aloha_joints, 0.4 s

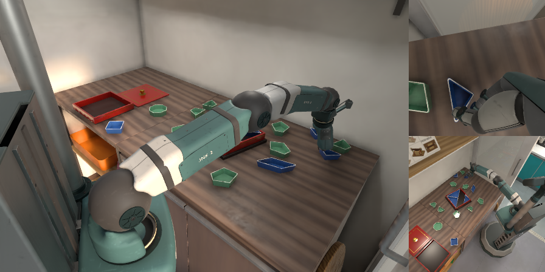R joints -18 69 37 58 133, 792 258 66, 44 61 -66, -16 -67 -72, 0, tips 41 41 122, 21 47 121, 5 41 64. Torso joints 543. Base. Camera 97 -377 640, 27 79 -56, 95 -32 1
[-0.320, 1.206, 0.649, 1.019, 2.320, 0.00, 0.041, 0.041, 0.122, 0.021, 0.047, 0.121, 0.005, 0.041, 0.064, 0.543, 0.000, 0.000, 0.000]

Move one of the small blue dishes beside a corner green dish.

[-0.319, 1.217, 0.669, 0.976, 2.325, 0.00, 0.040, 0.041, 0.122, 0.021, 0.047, 0.121, 0.005, 0.041, 0.064, 0.543, 0.000, 0.000, 0.000]
